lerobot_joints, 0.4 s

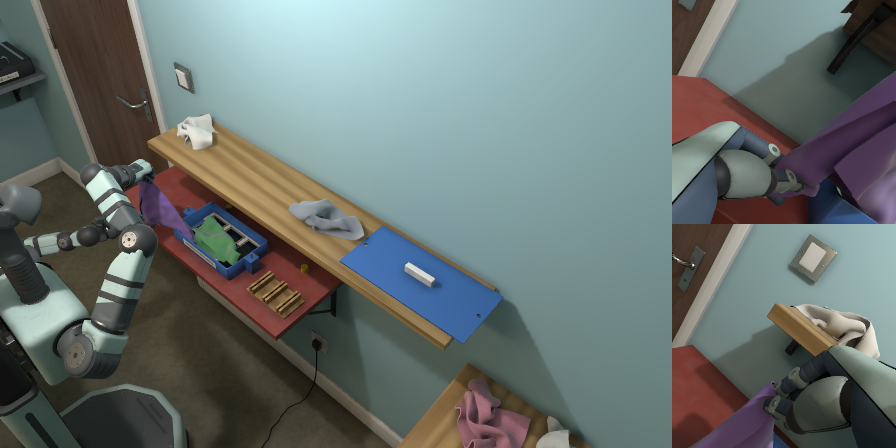R joints 128 -10 106 71 79 18 -14, 485 194 1071, 27 34 -90, 92 17 35, 0, tips 14 37 103, 18 43 106, 4 38 104, -11 38 102. L joints 159 117 4 136 -4 23 -35, 482 234 863, 59 -80 -8, -80 -59 -1, 0, tips 12 -38 105, 19 -43 106, 4 -41 105, -10 -38 102. Torso joints 547. Base. Camera -49 -1132 2116, 53 50 -69, 69 -72 1
{"right_j1.pos": 128.0, "right_j2.pos": -9.6, "right_j3.pos": 105.7, "right_j4.pos": 71.0, "right_j5.pos": 78.6, "right_j6.pos": 18.3, "right_j7.pos": -13.6, "right_grip.pos": 0, "right_thumb_x.pos": 14.2, "right_thumb_y.pos": 37.3, "right_thumb_z.pos": 103.3, "right_index_x.pos": 17.9, "right_index_y.pos": 43.4, "right_index_z.pos": 105.8, "right_middle_x.pos": 3.8, "right_middle_y.pos": 38.2, "right_middle_z.pos": 104.4, "right_ring_x.pos": -10.8, "right_ring_y.pos": 38.3, "right_ring_z.pos": 102.3, "left_j1.pos": 159.4, "left_j2.pos": 117.0, "left_j3.pos": 4.2, "left_j4.pos": 135.8, "left_j5.pos": -3.7, "left_j6.pos": 23.3, "left_j7.pos": -34.9, "left_grip.pos": 0, "left_thumb_x.pos": 11.7, "left_thumb_y.pos": -37.5, "left_thumb_z.pos": 105.0, "left_index_x.pos": 19.1, "left_index_y.pos": -42.9, "left_index_z.pos": 105.8, "left_middle_x.pos": 4.1, "left_middle_y.pos": -40.8, "left_middle_z.pos": 105.3, "left_ring_x.pos": -10.2, "left_ring_y.pos": -38.2, "left_ring_z.pos": 102.3, "t1.pos": 547.2, "forward.pos": 0.0, "left.pos": 0.0, "turn_left.pos": 0.0}

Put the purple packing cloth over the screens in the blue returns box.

{"right_j1.pos": 123.4, "right_j2.pos": -8.4, "right_j3.pos": 103.7, "right_j4.pos": 78.6, "right_j5.pos": 78.0, "right_j6.pos": 22.9, "right_j7.pos": -9.0, "right_grip.pos": 0, "right_thumb_x.pos": 17.0, "right_thumb_y.pos": 65.1, "right_thumb_z.pos": 86.5, "right_index_x.pos": 15.2, "right_index_y.pos": 22.3, "right_index_z.pos": 95.1, "right_middle_x.pos": 4.1, "right_middle_y.pos": 29.7, "right_middle_z.pos": 98.8, "right_ring_x.pos": -10.8, "right_ring_y.pos": 38.2, "right_ring_z.pos": 102.3, "left_j1.pos": 159.0, "left_j2.pos": 122.7, "left_j3.pos": -1.1, "left_j4.pos": 131.5, "left_j5.pos": -6.8, "left_j6.pos": 18.0, "left_j7.pos": -42.9, "left_grip.pos": 0, "left_thumb_x.pos": 17.7, "left_thumb_y.pos": -73.5, "left_thumb_z.pos": 84.1, "left_index_x.pos": 14.7, "left_index_y.pos": -19.9, "left_index_z.pos": 94.0, "left_middle_x.pos": 4.1, "left_middle_y.pos": -29.9, "left_middle_z.pos": 98.9, "left_ring_x.pos": -10.2, "left_ring_y.pos": -38.1, "left_ring_z.pos": 102.3, "t1.pos": 587.2, "forward.pos": 0.0, "left.pos": 0.0, "turn_left.pos": 0.0}
